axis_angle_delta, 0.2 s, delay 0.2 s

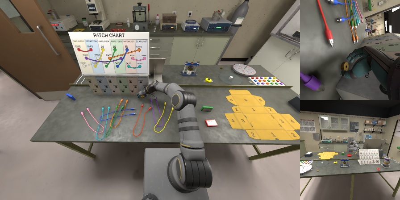R 618 228 23, 42 5 -91, -11 99 1, 37, tips 13 15 104, 20 64 105, 5 65 105. Base. Head 0 50. Camera 17 159 687, 64 0 -77, 0 -100 0

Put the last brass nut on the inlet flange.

position: 0.4 0.1 -0.8; rotation: 0.17 -0.80 -0.58 0.1; gripper: 3.7; thumb: 0.0 0.0 0.0; index: 0.0 0.0 0.0; middle: 0.0 0.0 0.0
base: 0.0 0.0 0.0
